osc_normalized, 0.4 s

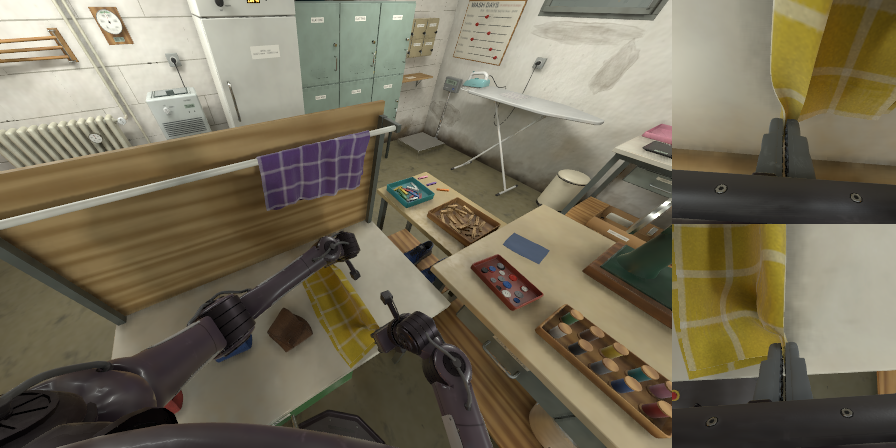R 396 -82 860, 30 24 -93, 62 -78 0, 2. L 631 105 859, 37 29 -88, -62 78 0, 2. Base. Head 9 45. Camera 136 12 1550, 70 11 -71, 15 -99 0

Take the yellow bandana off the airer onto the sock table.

[0.130, -0.160, -0.138, 0.000, 0.000, 0.000, 0.94, 0.129, -0.164, -0.138, 0.000, 0.000, 0.000, 0.94, 0.000, 0.000, 0.000, 0.000, 0.000]
